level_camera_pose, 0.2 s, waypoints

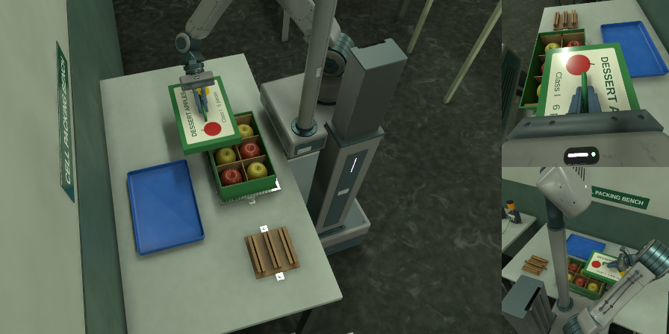R -160 1051 937, 20 68 -70, -96 0 -28, 9. Base. Camera 1205, 0 83 55, 100 0 0
R460763484520568430404500472009 B500500500

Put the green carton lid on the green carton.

R469762476519568429403500474000
